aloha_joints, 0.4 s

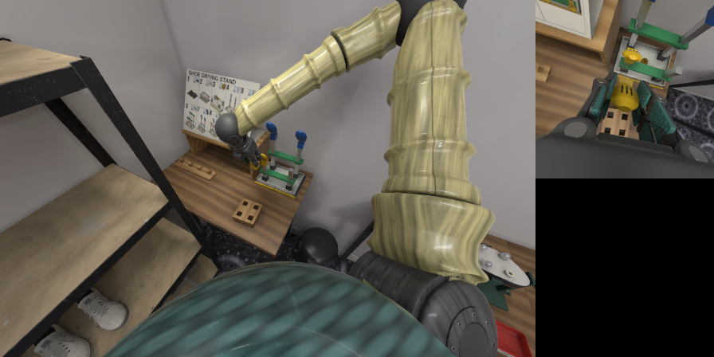R joints 129 36 45 126 83 75 134, 651 -205 259, 30 -36 -88, -78 -62 -1, 35. Torso joints 707. Base. Head -25 48. Camera 122 -33 754, 61 -28 -74, -41 -91 0
[2.260, 0.621, 0.779, 2.196, 1.451, 1.303, 2.338, 0.31, 0.707, 0.000, 0.000, 0.000, -0.428, 0.839]

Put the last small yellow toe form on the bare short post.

[2.374, 0.836, 0.676, 2.304, 1.385, 1.339, 2.226, 0.23, 0.706, 0.000, 0.000, 0.000, -0.426, 0.839]
